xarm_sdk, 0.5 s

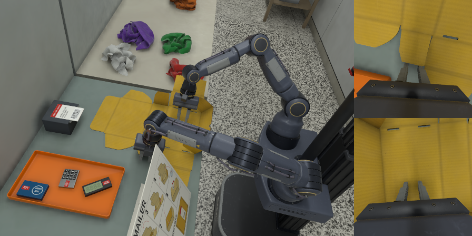R 556 -39 17, -1 35 -94, 100 3 0, 25. L 661 215 23, 14 2 -99, -98 -12 -14, 25. Base. Camera 515 831 958, 5 -68 -73, -97 -20 11
right.set_servo_cartesian([556.5, -39.3, 17.3, 179.9, -20.4, 91.7])
right.set_gripper_position(196)
left.set_servo_cartesian([661.0, 214.8, 23.2, -172.1, 0.2, -82.9])
left.set_gripper_position(190)
base.move(0.0, 0.0, 0.0)

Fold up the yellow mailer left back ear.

right.set_servo_cartesian([556.1, -38.6, 2.7, 180.1, -20.2, 91.9])
left.set_servo_cartesian([663.0, 195.2, 43.9, -178.6, -6.2, -87.5])
left.set_gripper_position(191)
